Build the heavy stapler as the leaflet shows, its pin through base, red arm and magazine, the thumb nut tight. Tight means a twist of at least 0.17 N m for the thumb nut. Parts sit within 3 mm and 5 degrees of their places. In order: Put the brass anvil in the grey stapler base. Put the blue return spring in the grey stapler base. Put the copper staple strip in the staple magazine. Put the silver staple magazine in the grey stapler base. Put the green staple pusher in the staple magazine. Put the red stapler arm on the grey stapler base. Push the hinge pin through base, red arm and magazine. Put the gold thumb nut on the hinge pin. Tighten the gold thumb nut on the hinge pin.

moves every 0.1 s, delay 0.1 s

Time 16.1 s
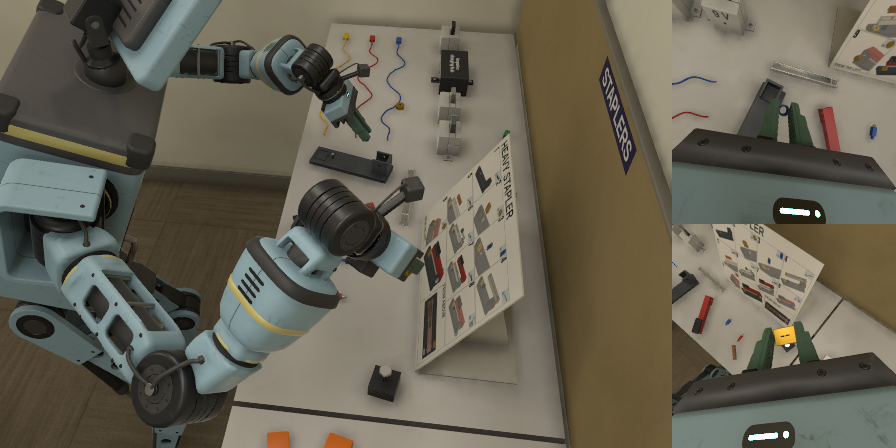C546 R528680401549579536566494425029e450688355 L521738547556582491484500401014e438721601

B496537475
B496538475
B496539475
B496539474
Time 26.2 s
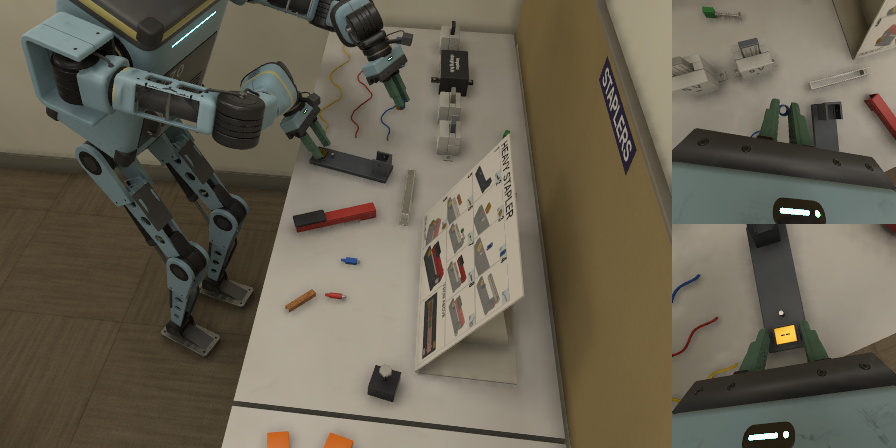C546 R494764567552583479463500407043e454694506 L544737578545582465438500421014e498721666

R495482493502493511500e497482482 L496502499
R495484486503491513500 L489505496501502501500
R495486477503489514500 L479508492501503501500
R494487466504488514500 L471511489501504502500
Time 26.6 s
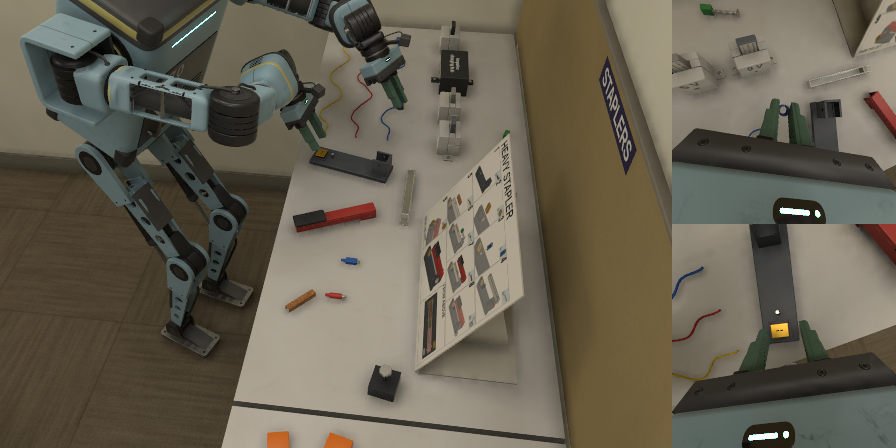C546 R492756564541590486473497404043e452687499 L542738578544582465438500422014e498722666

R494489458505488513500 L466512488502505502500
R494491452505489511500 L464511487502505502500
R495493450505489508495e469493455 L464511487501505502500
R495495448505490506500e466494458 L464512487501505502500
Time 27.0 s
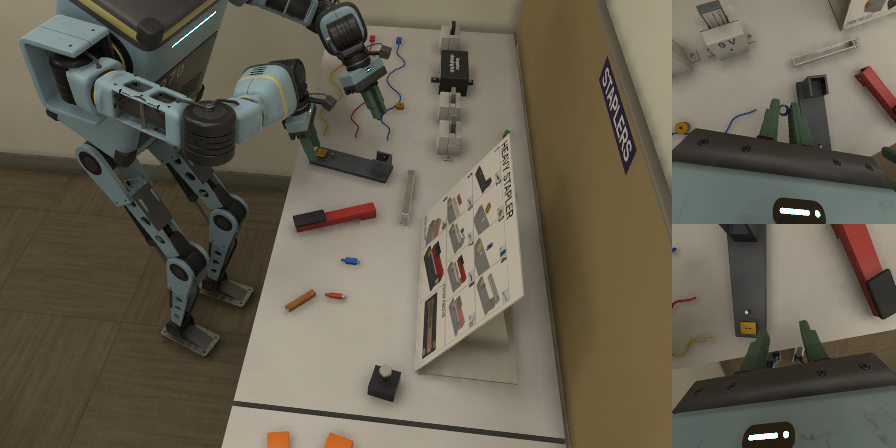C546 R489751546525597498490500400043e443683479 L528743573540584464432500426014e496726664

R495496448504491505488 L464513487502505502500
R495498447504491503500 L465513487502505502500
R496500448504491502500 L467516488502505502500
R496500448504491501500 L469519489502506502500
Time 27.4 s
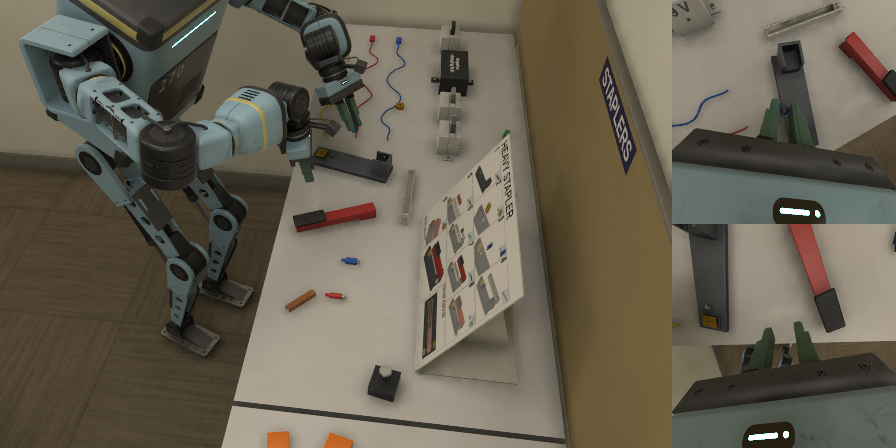C546 R487749523518598508504507400028e427682462 L512749567535586463427500432014e494731659

R497501448504492500500 L475521491502506502500
R496502448503492499500e468501482 L486519495502505502500
R497503448503491498500e468501484 L494513498502504501500
R497504447504491496500e469504486 L498507500
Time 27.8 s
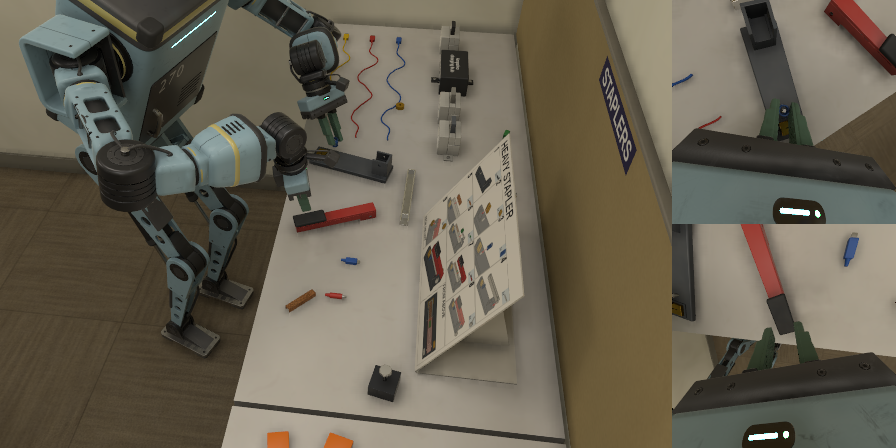C546 R485750501516598516517513402028e411683452 L502757564529588463422500438014e491735656

R497506449503491495500 L500502500500500500500
R498506448503490494500
R499508448503489492500 L500499500
R499511450502489489500
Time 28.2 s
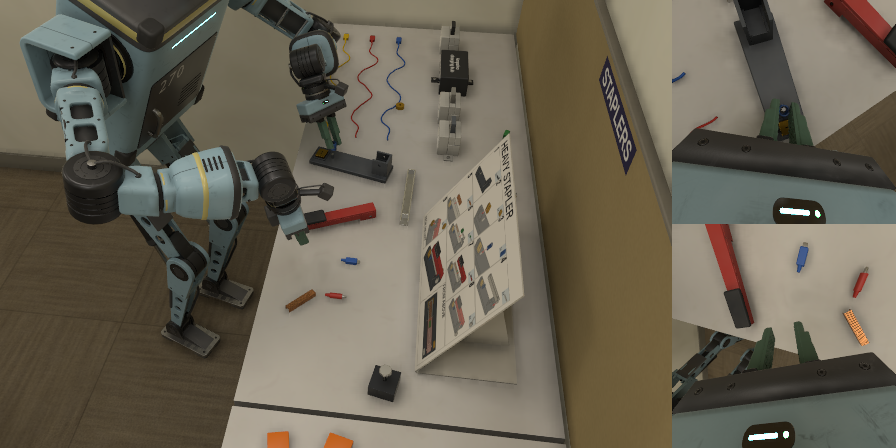C546 R483752477520595523531516406028e399686447 L501759563529588463421500439014e491736656

R499513455502488487500
R499514462501488486500
R500514471500489485500
R502514481500490485500
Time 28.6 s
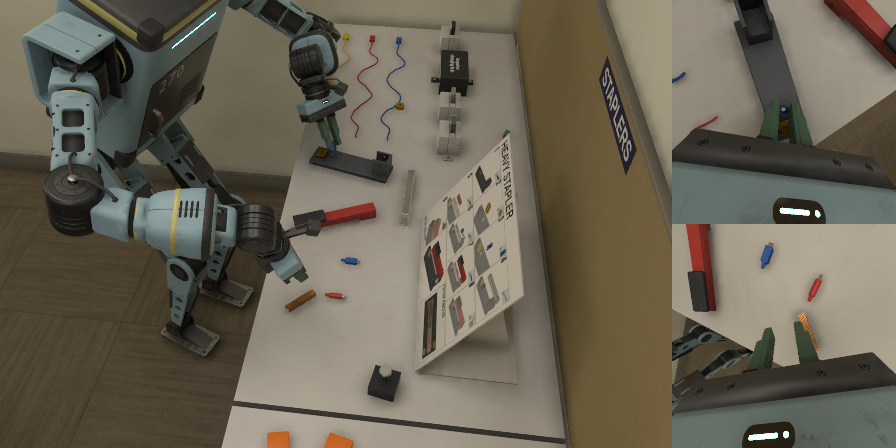C546 R483758458532590531549512414028e390691445 L501759563529588463421500439014e491736656

R502512489499491487500
R501508494499494491500
R501504497499497495500
hold
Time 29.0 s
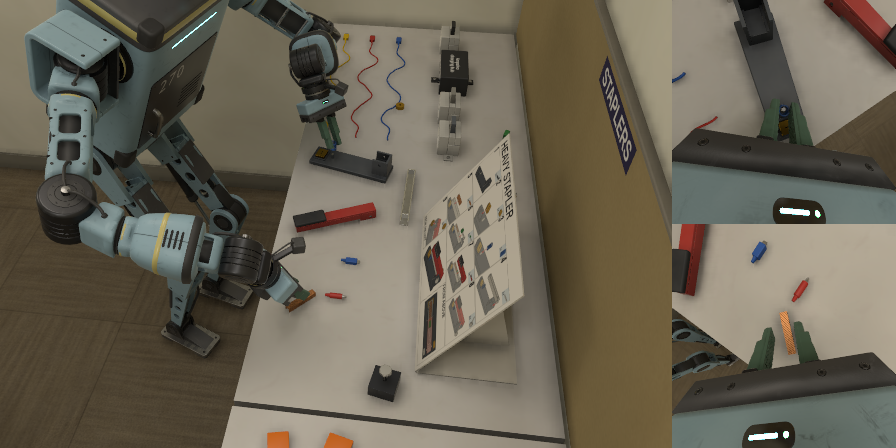C546 R483763452543583535561501421028e386696445 L501759563529588463421500439014e491736656

hold
R500501501500500500500
hold
hold
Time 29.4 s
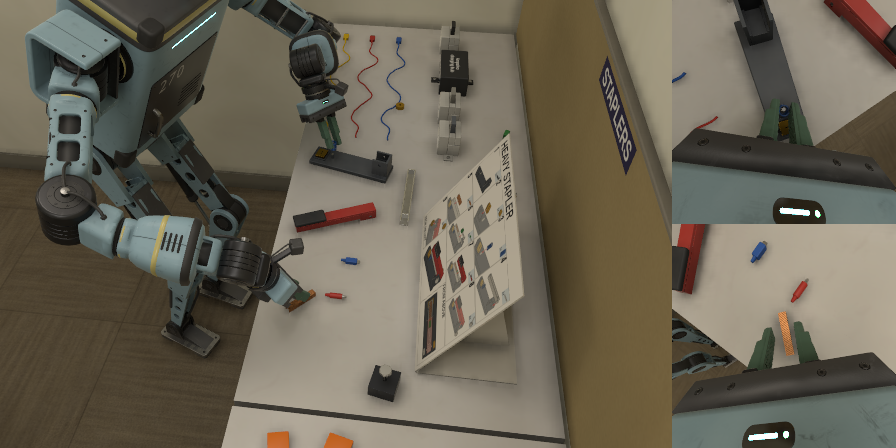C546 R483763452545582535562500422028e386697446 L501759563529588463421500439014e491736656

hold
R501506501 L499505499500500501500
R502512502 L498510498
R502514503501499500500 L499511498500500501500
R502512502 L500509499
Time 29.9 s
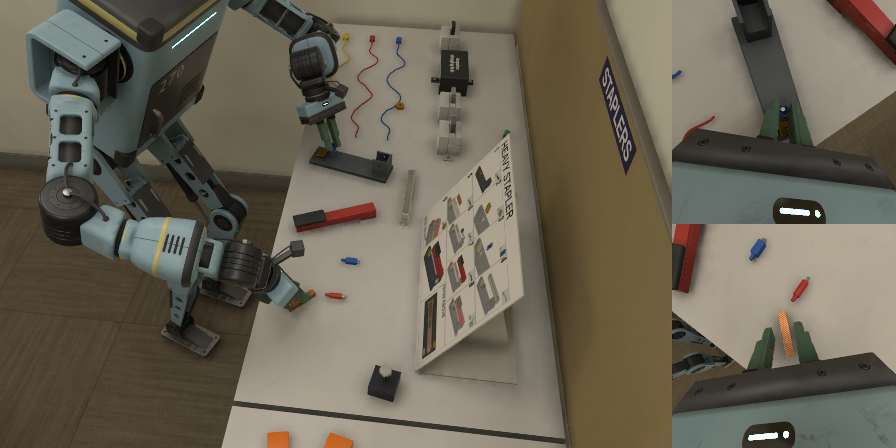C546 R484766452544582535562500422028e387698446 L500761563528589463421500439014e490736656

R501508501 L500509500
L500509501
hold
L500501500
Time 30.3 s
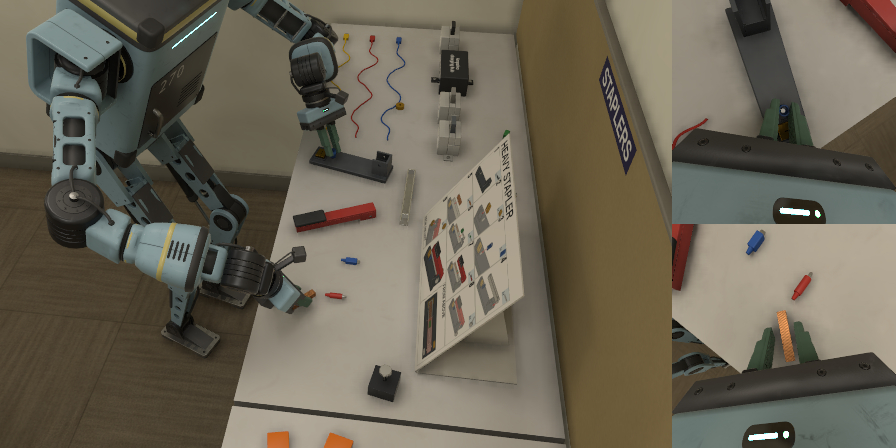C546 R484769453544582536563501422028e388700446 L500765563527589463421499439014e489737657

hold
R500500500500500500479
L500500500
hold
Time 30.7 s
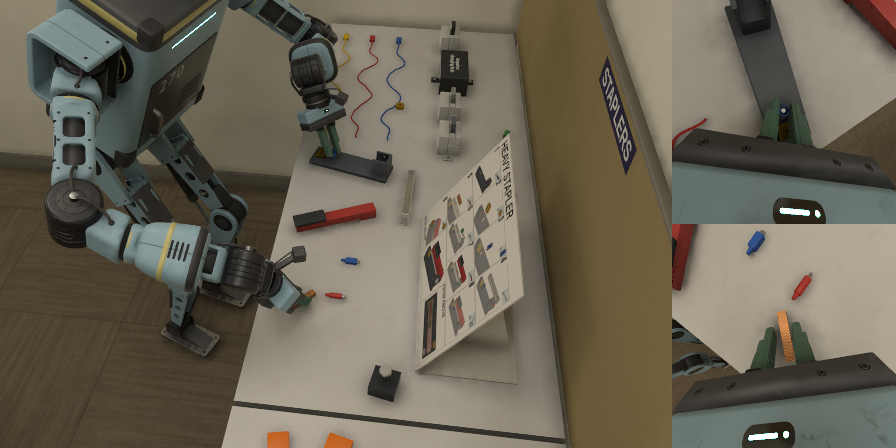C546 R484769453544582536563500422016e388700446 L500765563527589463421499439014e489738657

hold
hold
R500500500500500500495
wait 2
R500497500e501495499
R500492500
R500488500
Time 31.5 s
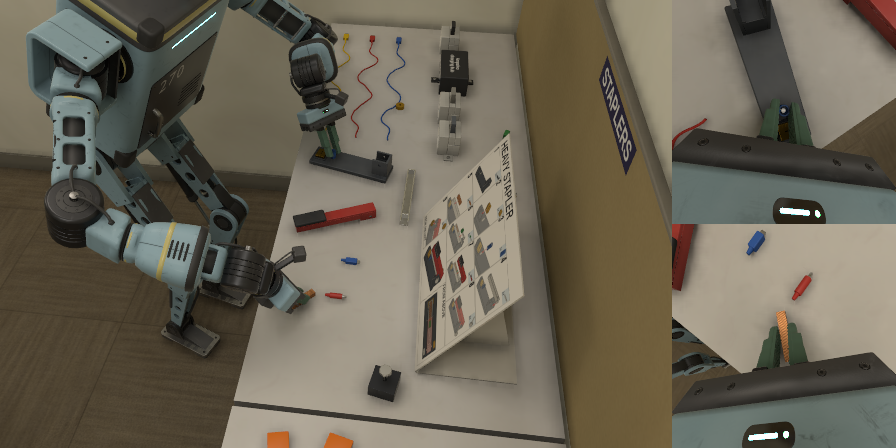C546 R484769453544582536563500422012e388699446 L500765563527589463421499439014e489738657

R500489500
R500492499
R500496500
hold
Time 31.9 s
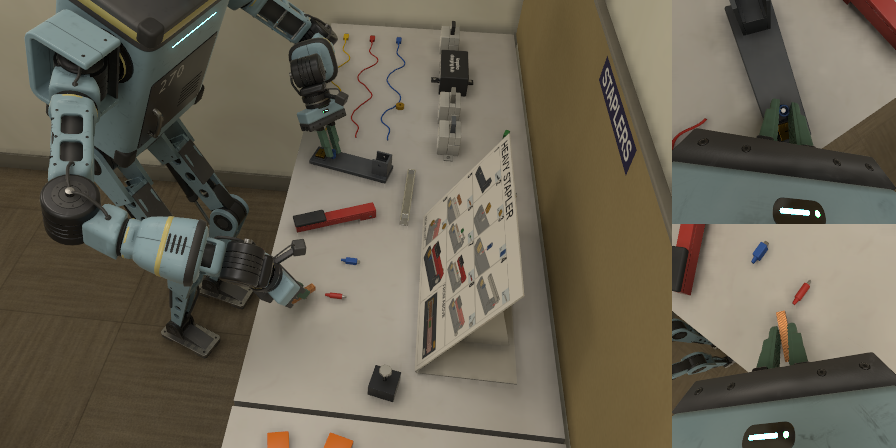C546 R484764453544582536563500422012e387697446 L500765563527589463421499439014e489738657

hold
hold
R500493503499503500500 L500500500500500500513
R501486507499505500500
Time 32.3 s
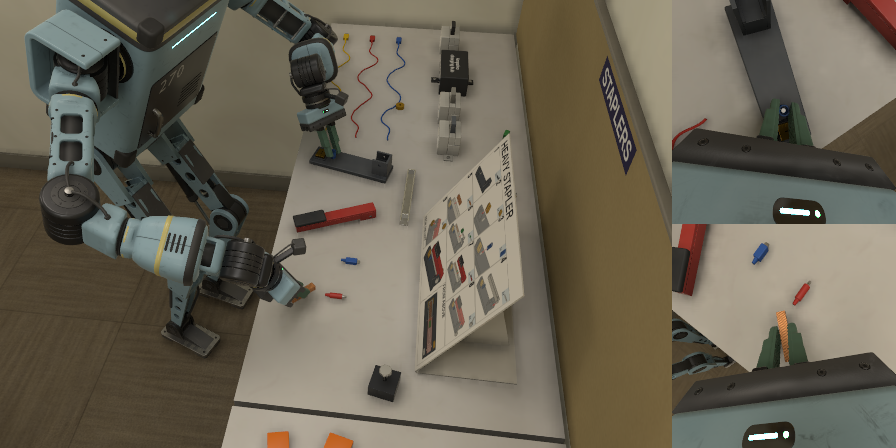C546 R484764453544582536562500422012e387697446 L500765563527589463421499439014e489738657

R503478516498508499500
R505475526498509499500 L500499500
R507474534498510499500 L499492502
R507477539498509500500 L498483503
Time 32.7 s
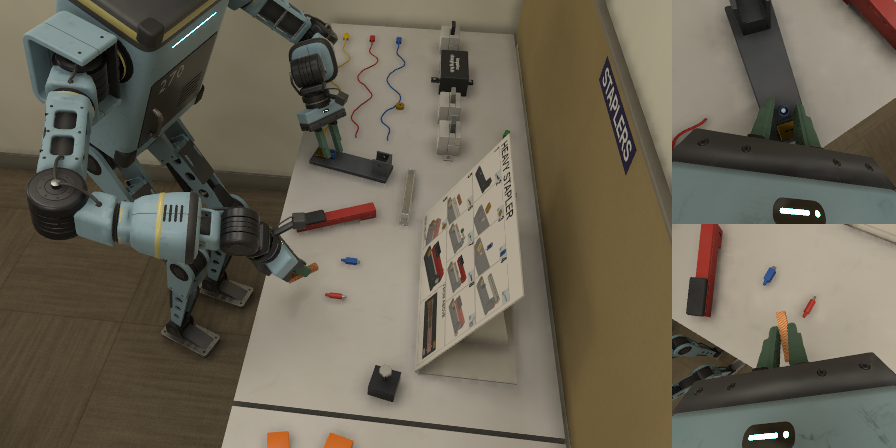C546 R486754462549582528552497415012e384692444 L500764563527589463421499439027e489737657

R507479542498509500500 L499475502500504500500
R507483543498509500500 L502471498500508500500
R508485545498508500500 L512467490500512500500
R508487545498508500500e525494505 L523466483500516500504
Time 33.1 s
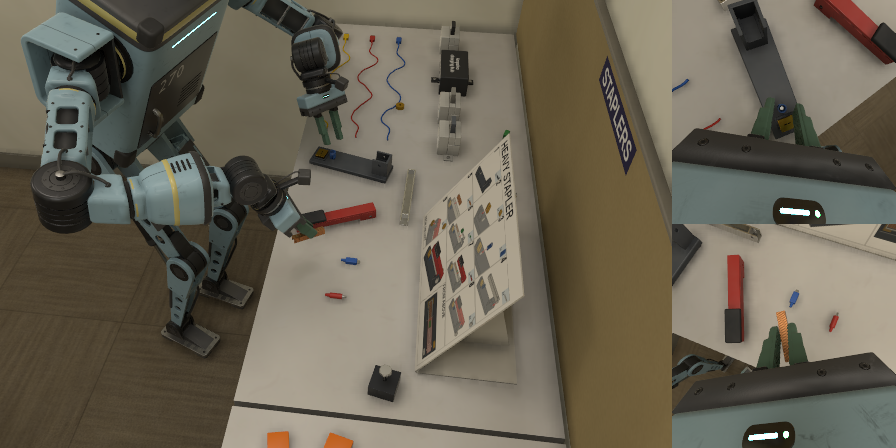C546 R489745480553583518541494409012e387688445 L501753563524589461416499446027e492734656

R508490545498509500500e530495507 L532472477500517500500
R508495545498510500500e534501510 L537481473500516500505
R507502541498512500500e536505513 L539490471500516500500
R506506534498512500500e535506515 L541495470499515499500
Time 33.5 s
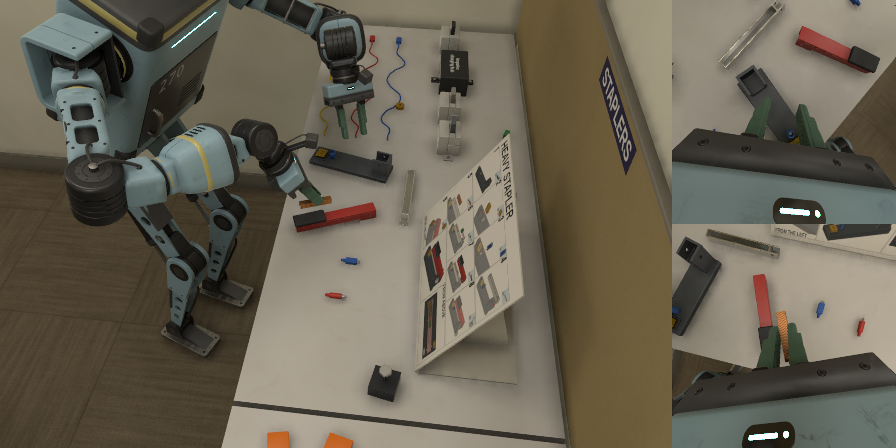C546 R493742500555583507528490404012e401687448 L515742552514589456405499468036e500725648

R503511522498510500500 L541504470499515500500
R501511510499507500500 L540510471499515500500
R501507503 L538516473499515499500
L535523475500515499500
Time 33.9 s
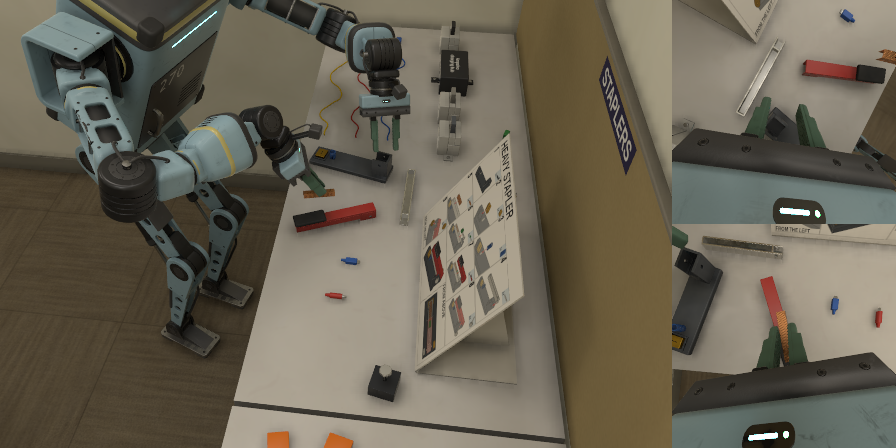C546 R494746508555583498515488402012e412690453 L533744539503588453400499491036e504718635

R500500500500500500500 L529530479500515499500
L522535484500515499500
L513533491500512499500
L506524496500508499500
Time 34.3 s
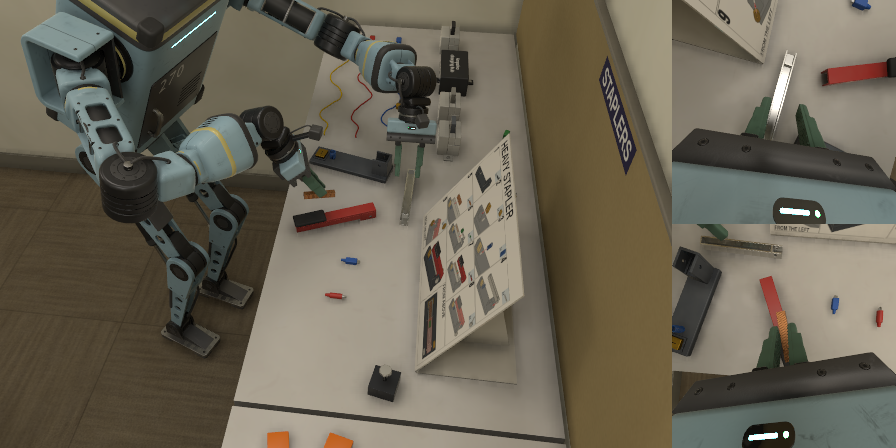C546 R494746508555583498515488402012e412691453 L545757531493588454401499513036e503714620

L501514499
L500505500500501500500
hold
L500500500
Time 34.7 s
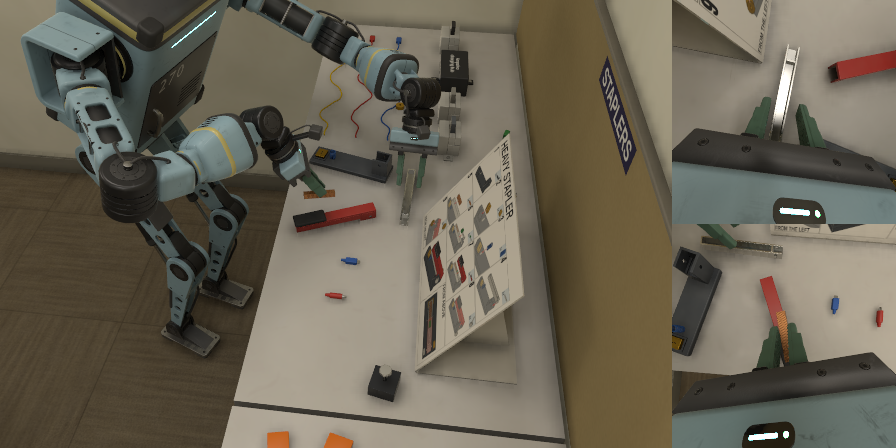C546 R494746508555583498515488402012e412691453 L546762530491588454402500519036e502714616

hold
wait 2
L500505499
L500510498
L500514498
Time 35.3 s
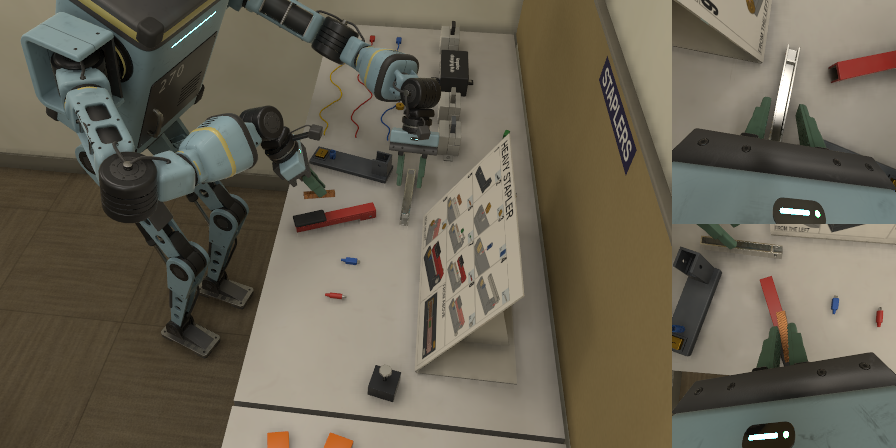C546 R494746508555583498515488402012e412691453 L545763530491588454402500519036e502714616

L500514498500499500500
L499513498
L499511498
L500507499
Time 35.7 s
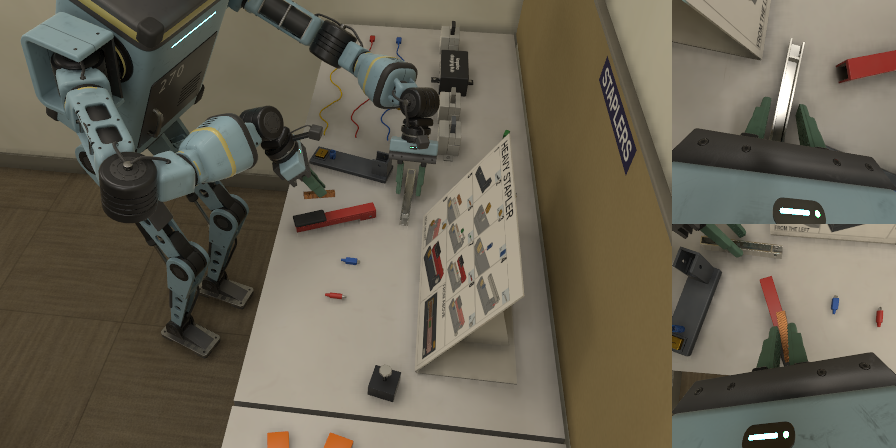C546 R494746508555583498515488402012e412691453 L545768529491588454402500518036e501716614

hold
hold
L500499500500500500476
hold
L500500500
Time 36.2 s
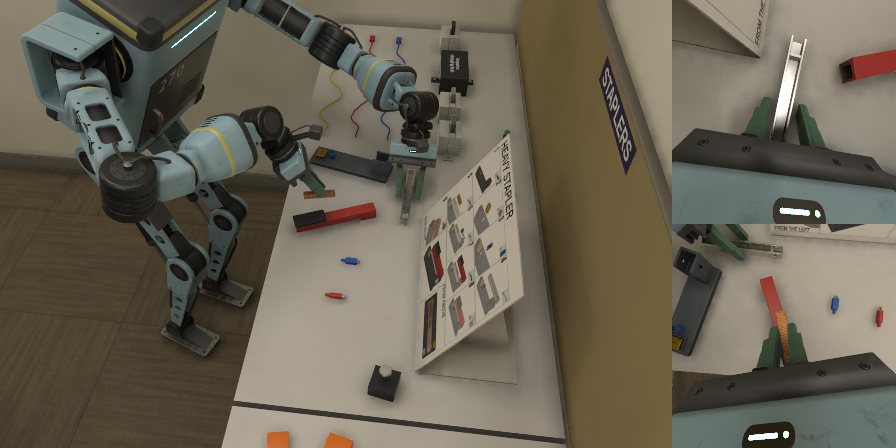C546 R494746508555583498515488402012e412691453 L545770529491588454402500518036e500716613

hold
hold
hold
hold
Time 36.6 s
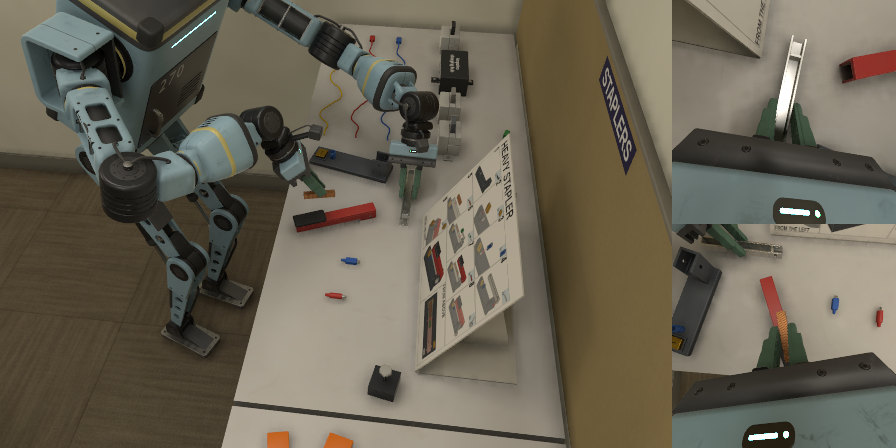C546 R494746508555583498515488402012e412691453 L545770529491588454402500518019e500716613

hold
L500499500
L500492500500500500490
L500483500500499500500
L499473501500495501500
L498466502500491501500
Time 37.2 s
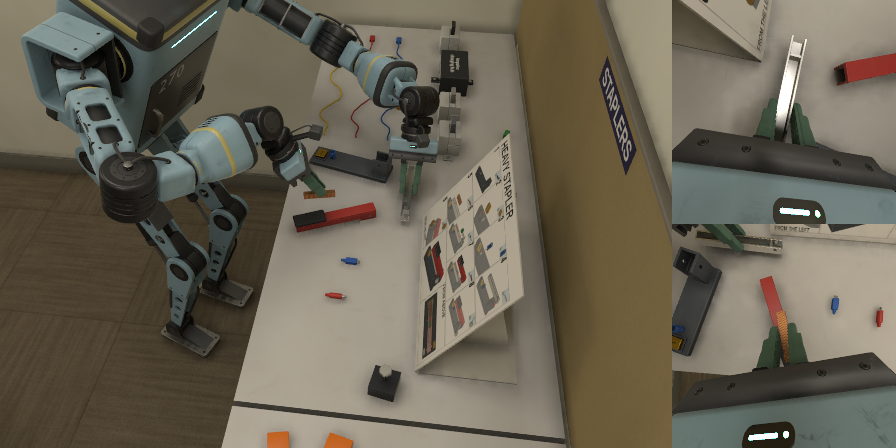C546 R494746508555583498515488402012e412691453 L545765529492588454401499516019e501715614

L496462505500487501500
L493462507500483501500e505500519
L489467510500482502500
L485473513500482502500
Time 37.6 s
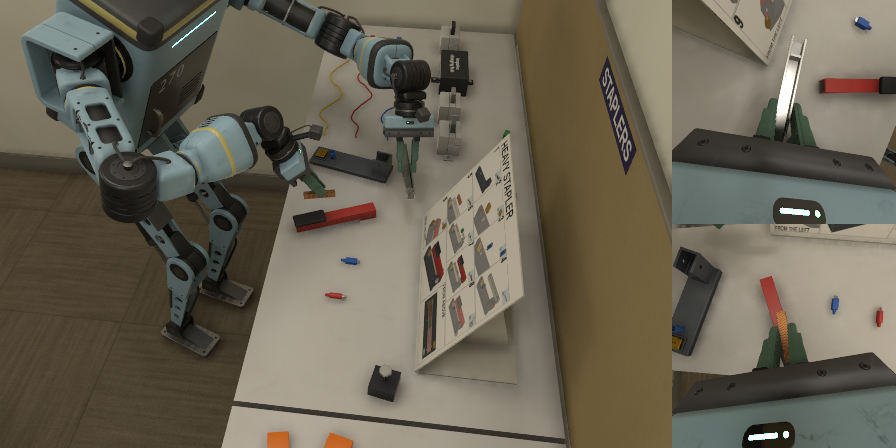C546 R494746508556583498515488402012e412690453 L543749531501588453400498495019e504714622

L483480515501482502500
L481485516500482502500
L479490518500482502500
L478495519500482502500
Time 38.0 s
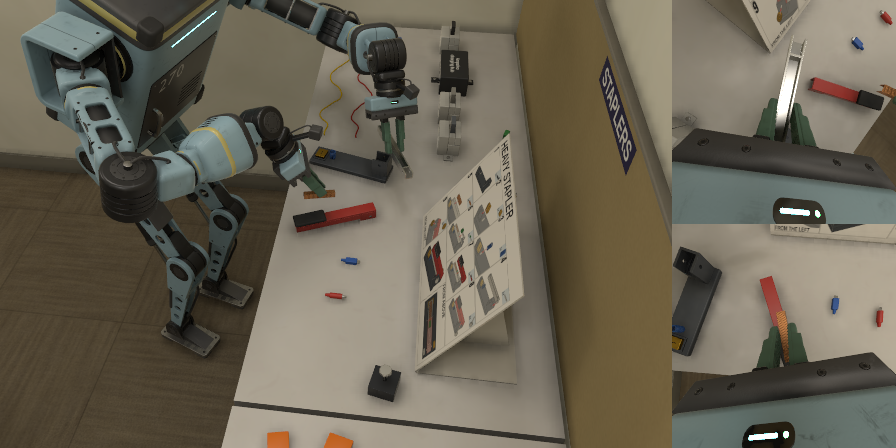C546 R494746508555583498515488402012e412690453 L535741538511589455405496468019e505716631

L478498519500482502500
L477502520500482502500
L477505520499482501500
L478508519499482501500
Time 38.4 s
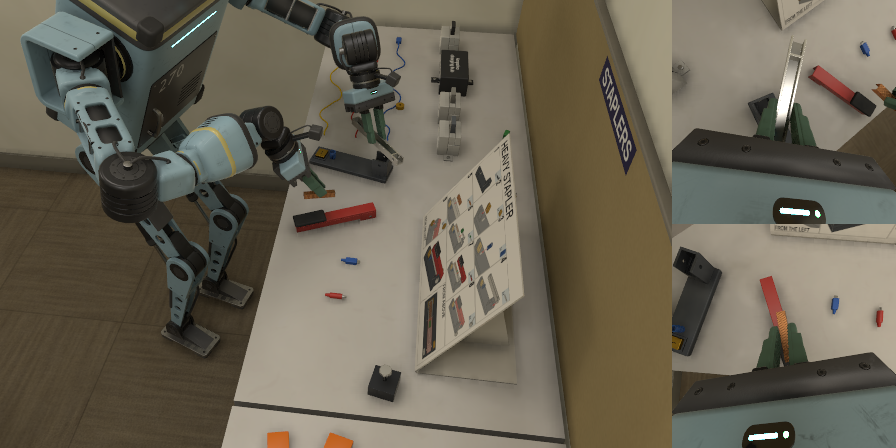C546 R494746508555583498515488402012e412690453 L525741547521589459418494443019e503720639

L480511517500482502500
L482513516500482502500
L484514514499482501500
L487514512499482501500e494510505
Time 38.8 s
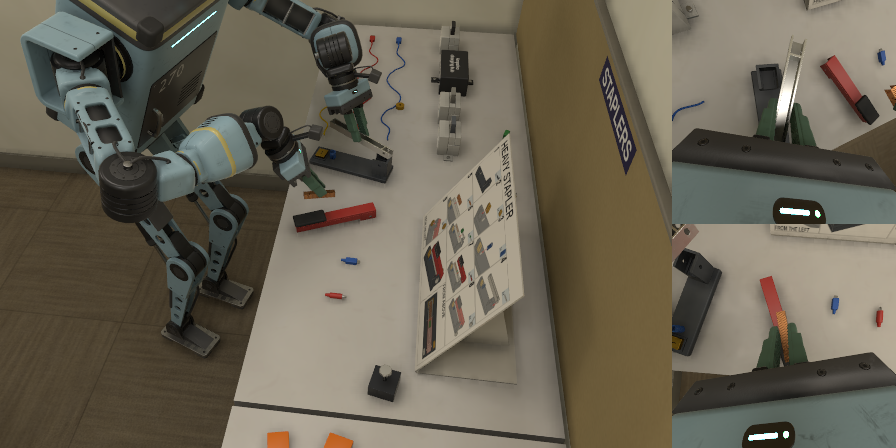C546 R494746508555583498515488402012e412690453 L517746554530589465436491423019e499727644

L490514509499483501500e499503503
L493513507500485501500e501498502
L496509504500488501500e502496501
L499506502499492500500e502497500
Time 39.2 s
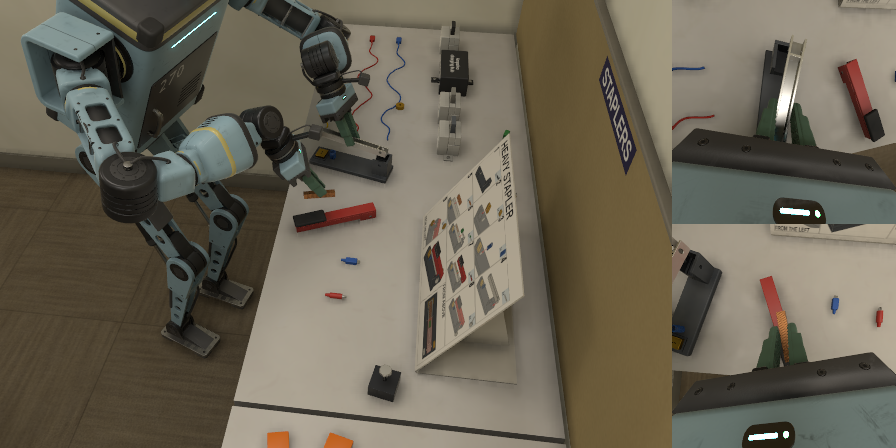C546 R494746508556583498515488402012e412691453 L513752558537589473457490410019e498729646

Le501499500
L500500500
L500499500500500500500
hold
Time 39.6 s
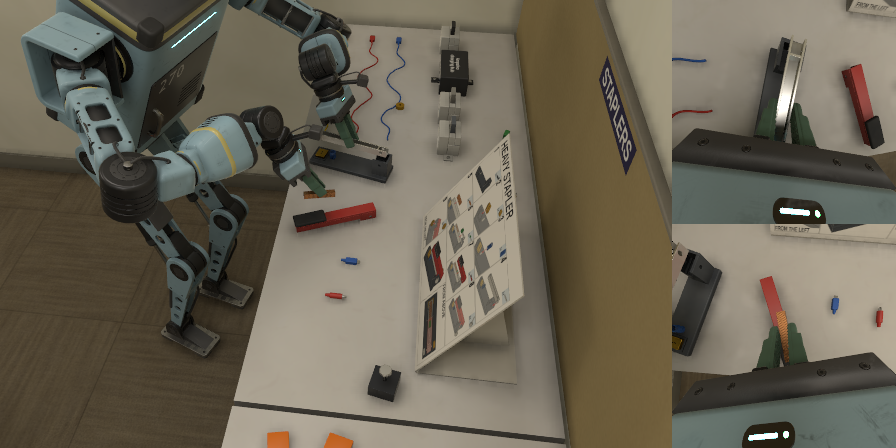C546 R494746508555583498515488402012e412691453 L512753559538589474462489408019e498728646

hold
L499505500
L499510500501499501500
L500511500
L500511500500500500500
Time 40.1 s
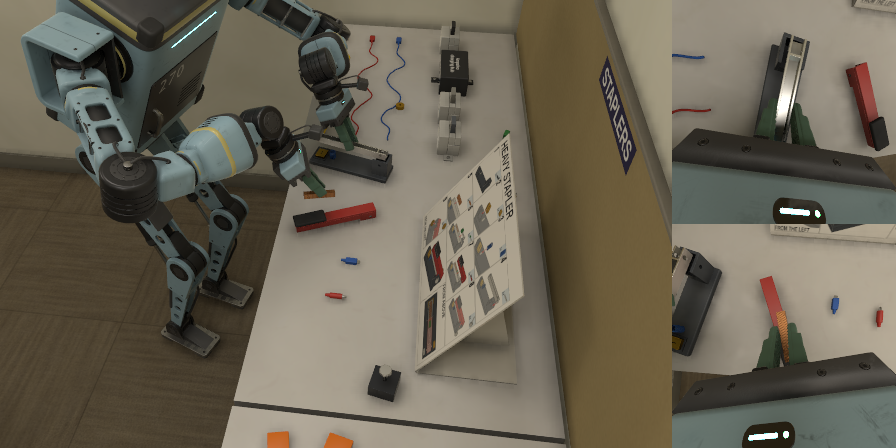C546 R494746508555583498515488402012e412691453 L512756559538589475463490408019e498729646

L499511500
L500509500
L501505500
L502502501
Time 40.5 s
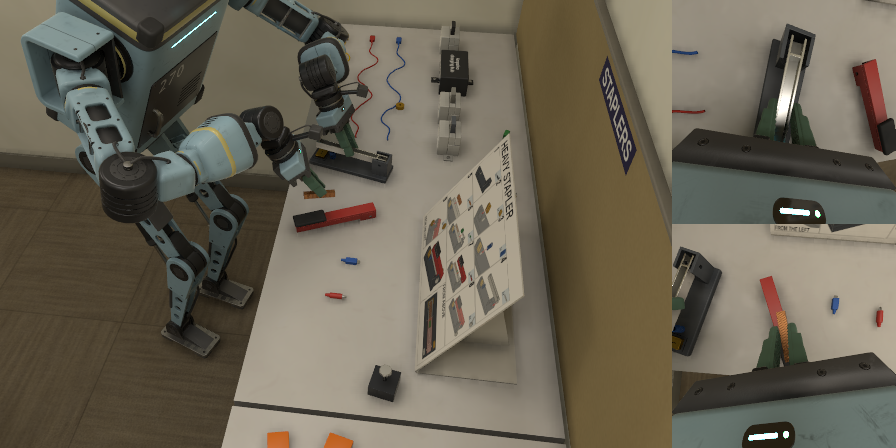C546 R494746508555583498515488402012e412691453 L512760558538589475462490408019e496731647

L503500501
hold
L501501500502500499500
L501501500503499498500
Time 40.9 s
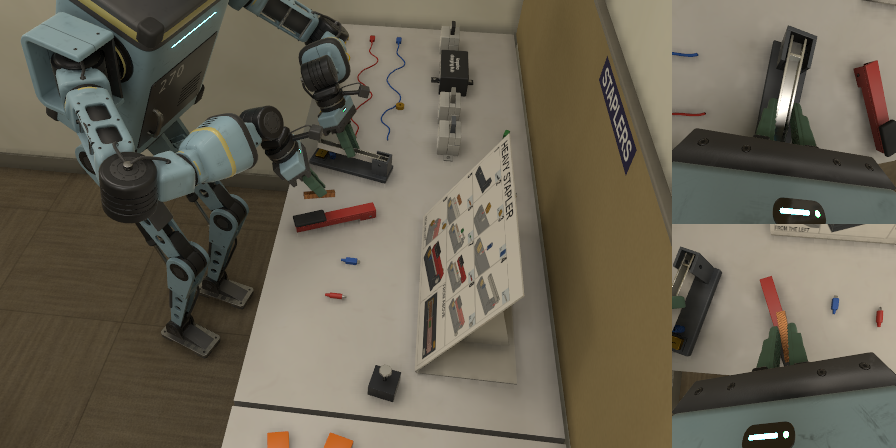C546 R494746508555583498515488402012e412691453 L513760559538589475462490408019e496731647

L500501499504499497500e504495493
L500501499505500497500
L500501499504500498500e506492493
L500501499503500498500
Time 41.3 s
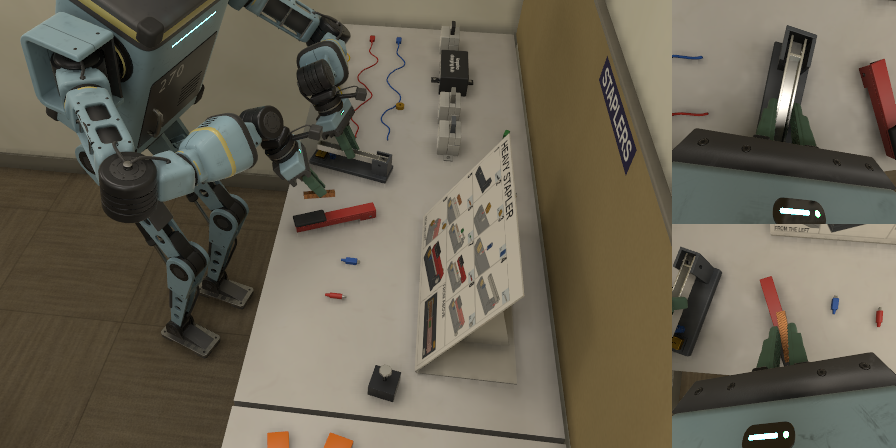C546 R494746508555583498515488402012e412690453 L513761558542589481462498407019e498729644

L500501500502500499500e504495497
hold
hold
hold
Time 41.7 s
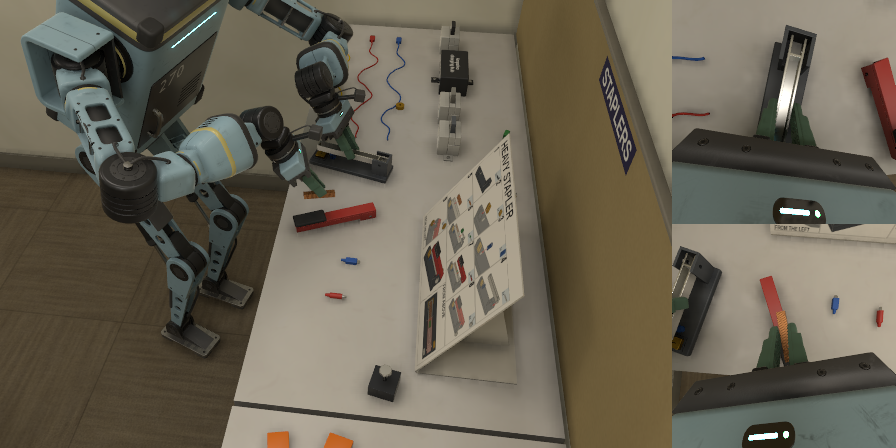C546 R494746508555583498515488402012e412691453 L513761558543589483462500407019e499727643

hold
L500501500500500500514
hold
hold
hold
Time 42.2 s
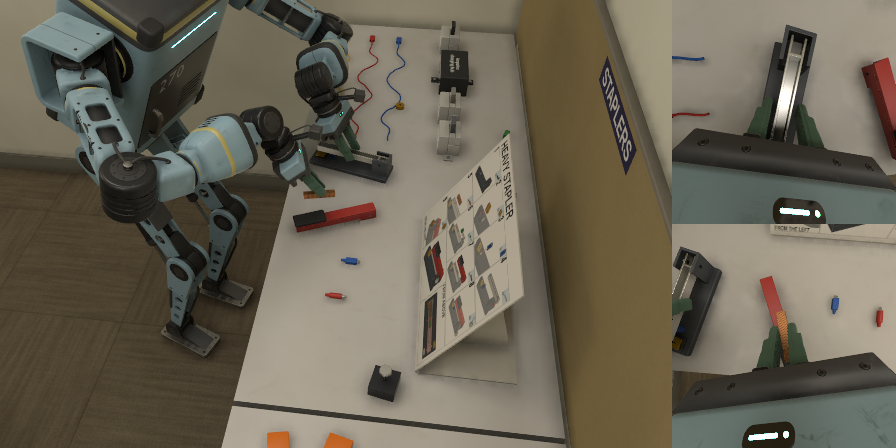C546 R494746508555583498515488402012e412691453 L513761558543588483462500407033e499727643

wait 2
L499496500e503495499
L497489501e508487499
R500497502501502500500 L497483502e511480500
R500493505503504500500 L499478502e513476501
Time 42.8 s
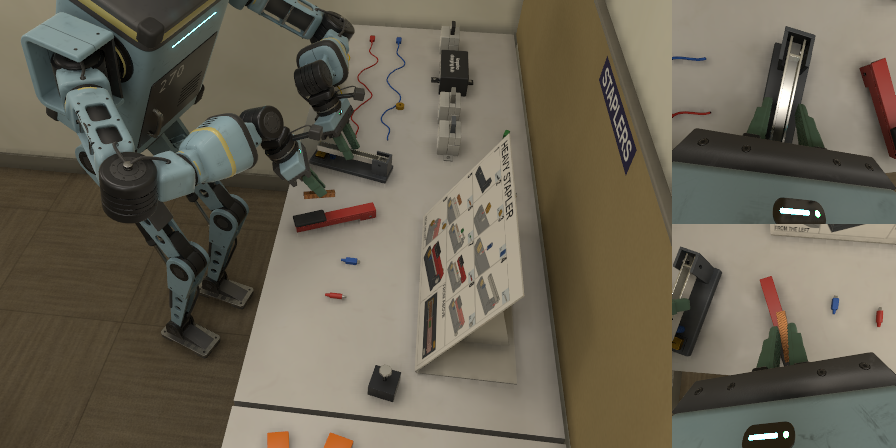C546 R494746508555583498515488402012e412691453 L513759559543589483462500407033e501724643

R501489515505507500500 L507475507500501499500e512476507
R504488529507510500500 L518473514499502499500
R506489541508512500500 L528474519
R507495549508512499500e537506528 L533478523499501499500
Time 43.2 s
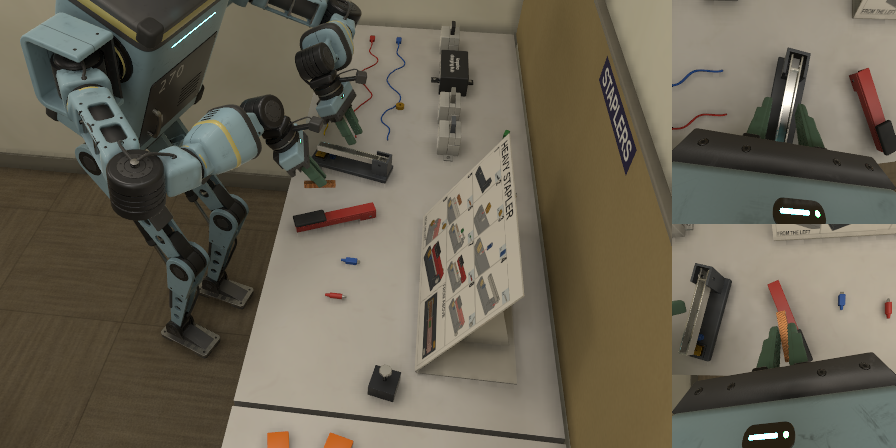C546 R495742515555583499505495400012e417691456 L516749562544588482461500408033e506715647

R507500552507511499500 L535481524
R507505553507510499500 L536482524499501499500
R507508552507510498500 L535483524
R507511551507511498500e530517541 L532484522500501499500
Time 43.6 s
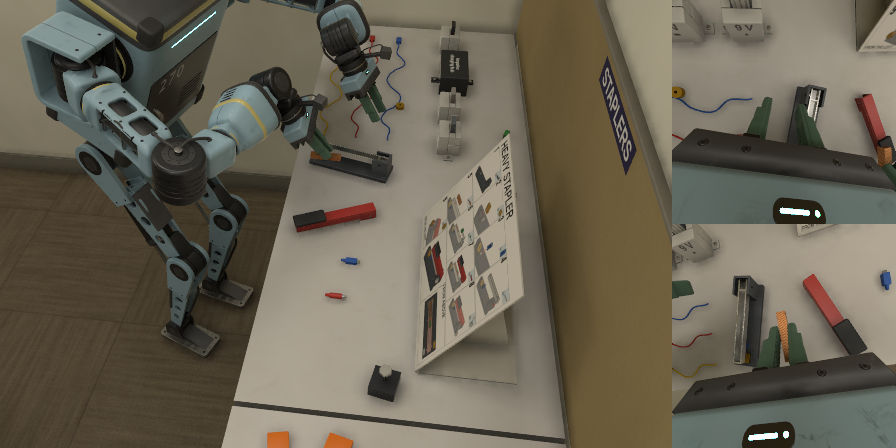C546 R498741537556583498487507401012e433695469 L531740572545587480460499408033e506708658

R507515548507511497500e524518540 L526487517500501499500
R506520542508512497500e517522537 L518490512
R504520530507511497500 L510494507
R502516516505508498500
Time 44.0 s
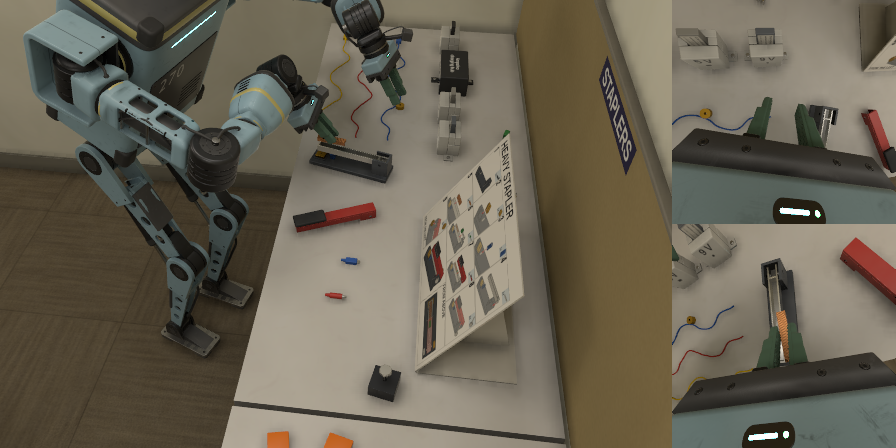C546 R502748558559581497471518406012e444703487 L543734580545587479459499409033e506703665

R501509506503505498500 L501499500
hold
R500501500
hold
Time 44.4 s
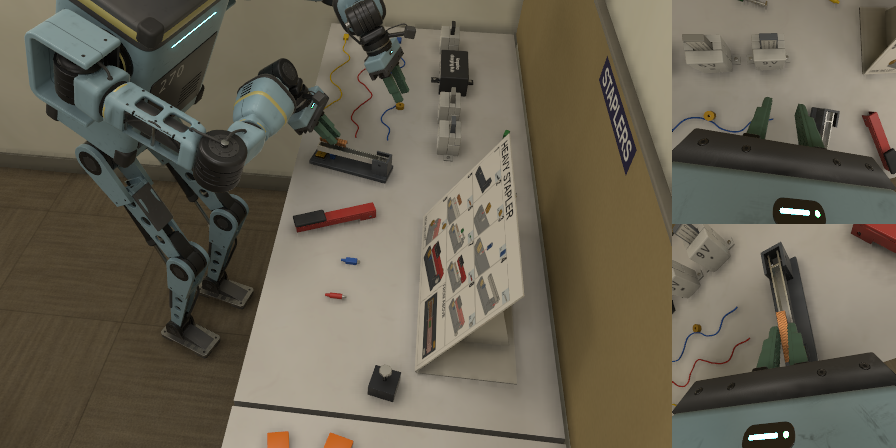C546 R502752563561579496464524410012e445708491 L544733580545587479459499409033e506703666

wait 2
R500504500500499500500
R501507500501498499500
R501509500
R500508499
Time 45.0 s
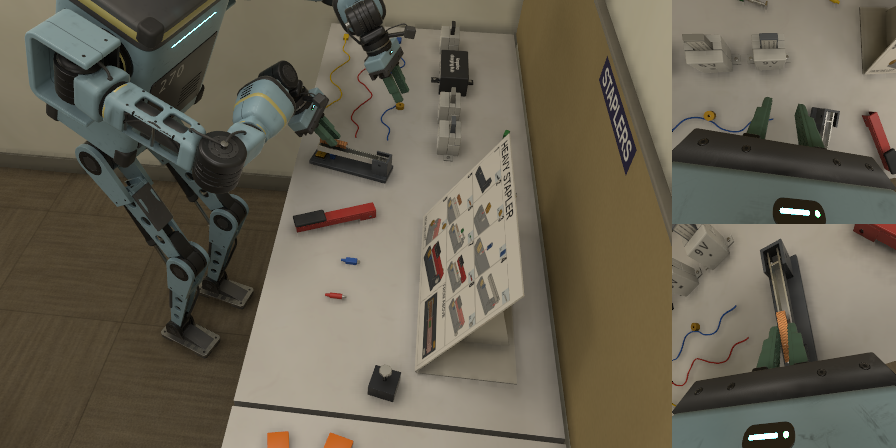C546 R502754563561579498465524409012e444709491 L544733580545587479459499409033e506703666

R500505499
R499502498499500500500
R499500499497500501500
R500500500495500502500
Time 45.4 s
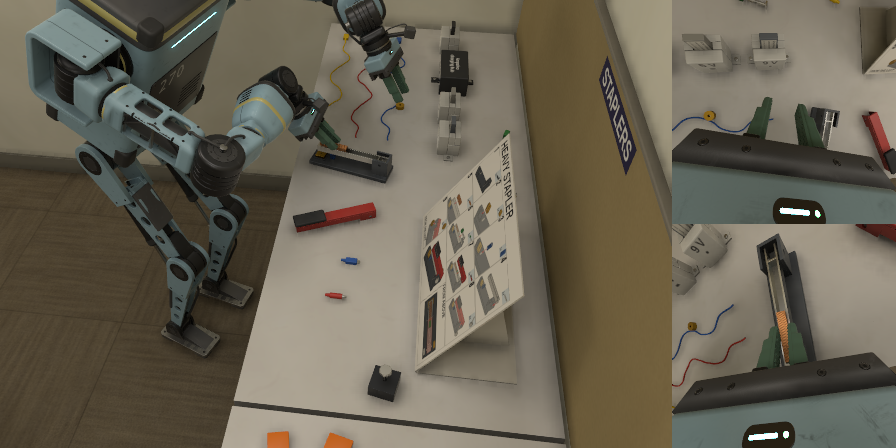C546 R502756562561579498466524409012e443711491 L544733580545587479459499409033e506703666

R501501501493500503500
R501501502491500503500
R500500502491501504500
R500500501491501504500
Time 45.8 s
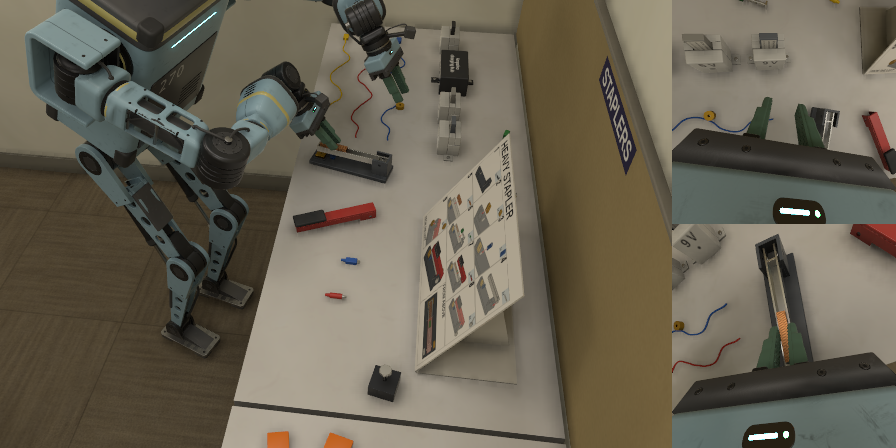C546 R502757562558580490465513407012e446709495 L544733580545587479459499409033e506703666

R500500501492500503500
R500501501494500502500
R500501501
R499502501
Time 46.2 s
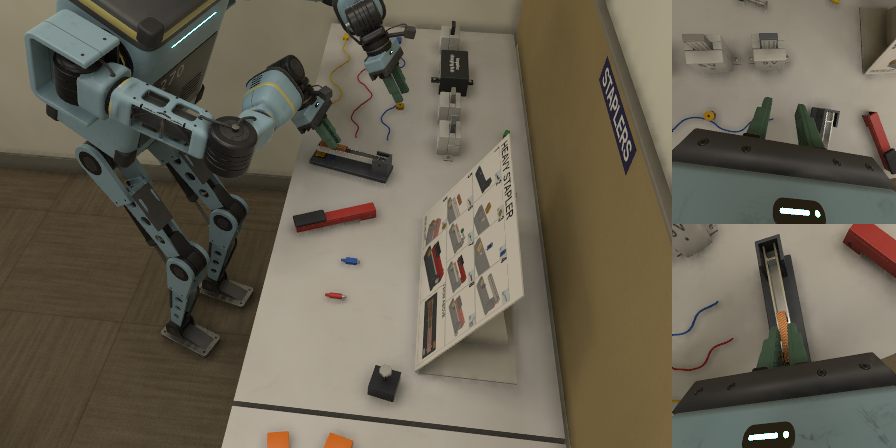C546 R503757563554581480464501407012e449707501 L544733580545587479459499409033e506703666

R498502502
hold
R499501501500501501500
hold
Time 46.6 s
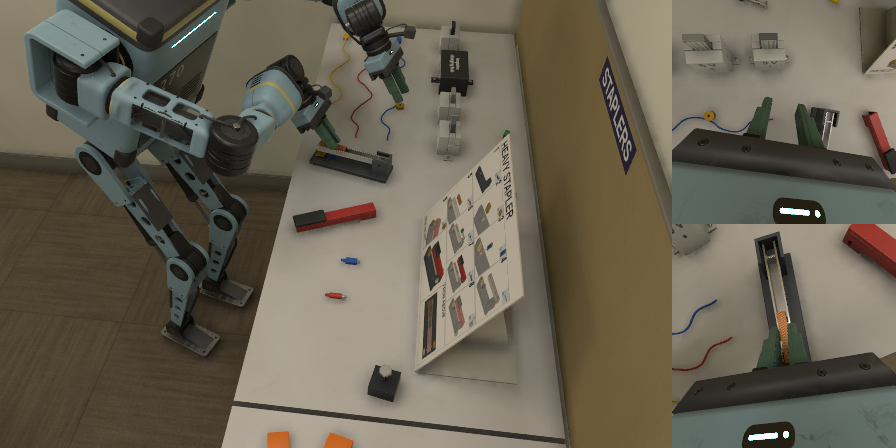C546 R502757563554581479464500407012e449707501 L544733580545587479459499409033e506703666

hold
hold
hold
R500501500500500500514
hold
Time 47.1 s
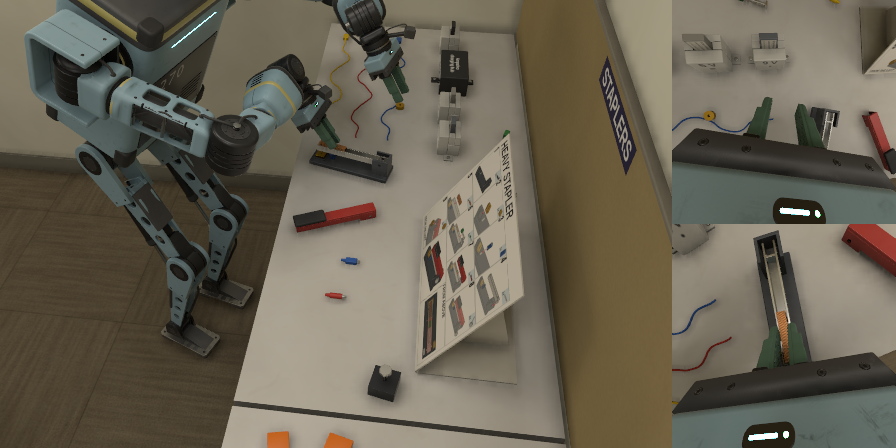C546 R502757563554582479463500407012e449707502 L544733580545587479459499409033e506703666

hold
hold
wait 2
R500497500
R498492501
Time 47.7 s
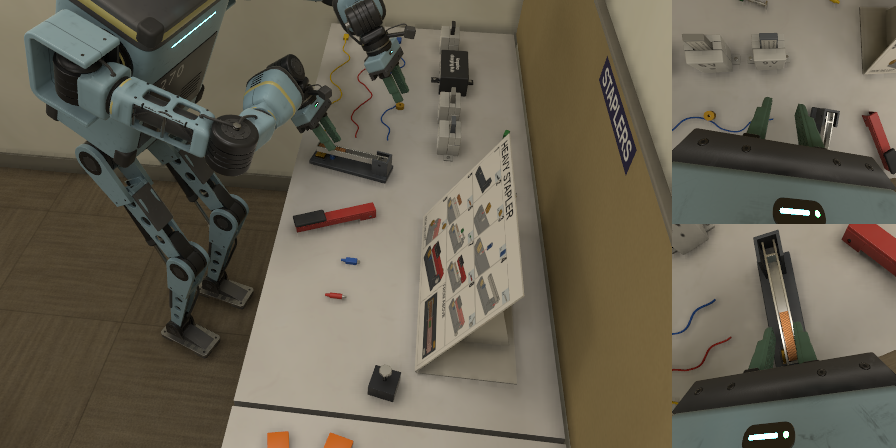C546 R502757564554582478463500407026e449707502 L544733580545587479459499409033e506703666

R496487502
R495486502
R497490501
R499495500
